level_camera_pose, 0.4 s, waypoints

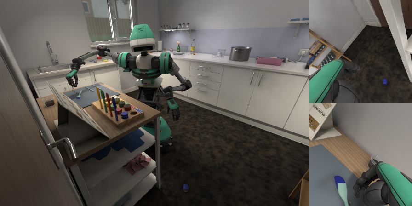R -693 396 1127, 15 98 -14, -45 -5 -89, 0, tips 15 43 124, 24 51 125, 6 51 125, -10 40 65, -21 39 59. L 122 632 977, -1 100 3, -39 -3 92, 96, tips 15 12 123, 21 -106 124, 4 -106 125, -13 -107 122, -28 -104 102. Base. Camera 1347, -1 46 89, 100 3 0
R327599532515598486455495411000t500500500i500500500m500500500r500500500l500500500 L531658494499600503461497592096t500500500i500500500m500500500r500500500l500500500 B500500500

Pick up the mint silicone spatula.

Rt502518492i497490496m499491496r500500496l501500496 L531658494499600503461497592072i494500500m502563455r502566460l507562481
